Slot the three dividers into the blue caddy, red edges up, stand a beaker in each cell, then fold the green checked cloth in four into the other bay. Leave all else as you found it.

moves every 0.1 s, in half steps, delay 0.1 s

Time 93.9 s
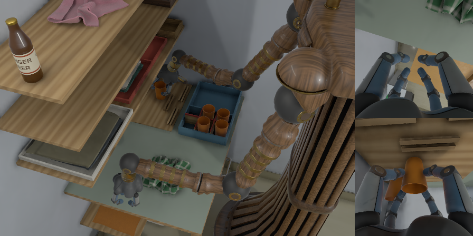C548 R466878661460590515415469457072t500455679i546500679m500547679r454500679e573795583 L438863463483598505574509567037t500528679i528500679m500472679r471500679e552802439

Rt500505500i495500500m500495500r505500500
Rt500503499i496500499m500496499r504500499
Rt500508496i488500495m500487495r512500495
R506496498t500514494i480500492m500479492r520500492
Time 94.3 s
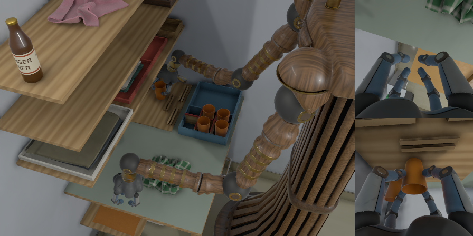C548 R466878661460591515415470457067t500458679i543500679m500544679r457500679e573795583 L438863463483598505574509567037t500528679i528500679m500472679r471500679e552802439

R520480492504500509500t500516494i478500491m500478491r522500491
R539462484507500517500t500515494r520500492
R564454476508500520500
R579454471506500519500
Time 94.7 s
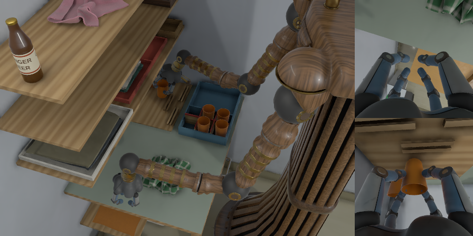C548 R472872659454587518417465456064t500459678i542500678m500542678r459500678e581799579 L438863463483598505574509567037t500528679i528500679m500472679r471500679e552802439

R586460467
R582462462
R573460452499498498500
R564458441497498493500
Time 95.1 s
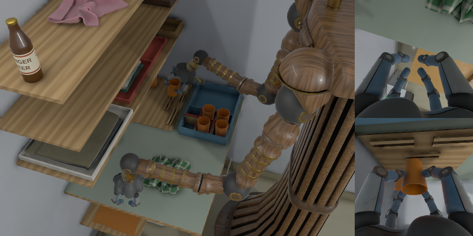C548 R490863651449583520420461455064t500459678i542500678m500542678r459500678e603806569 L438863463483598505574509567037t500528679i528500679m500472679r471500679e552802439

R557458433496496491500
R554464428495496489500
R555478423495496487500
R556492421495496487500
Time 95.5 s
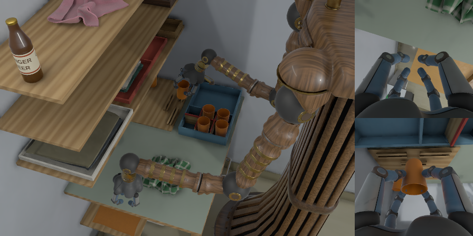C548 R501856638453587517418465454064t500459678i542500678m500542678r459500678e616807563 L438863463483598505574509567037t500528679i528500679m500472679r471500679e552802439

R556500421495498487500
R553502424495498487500
R542502439495498489500
R528502458495498493500
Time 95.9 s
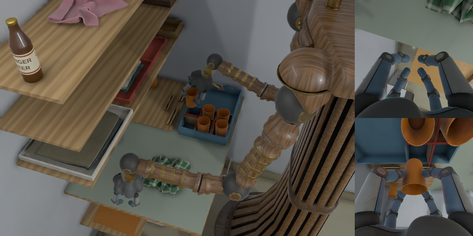C548 R514855619462592513416472454064t500459678i542500678m500542678r459500678e629807558 L438863463483598505574509567037t500528679i528500679m500472679r471500679e552802439

R515500479
hold
Ri478499491m500480493r519501493
hold
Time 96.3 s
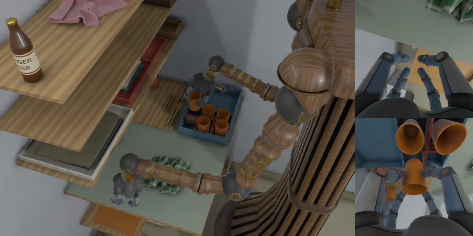C548 R517856615464593512415473454064t500459678i542500678m500542678r459500678e633806557 L438863463483598505574509567037t500528679i528500679m500472679r471500679e552802439

R502502499499500498500
R503522501
R502542504499500498500
R502554506498500494500
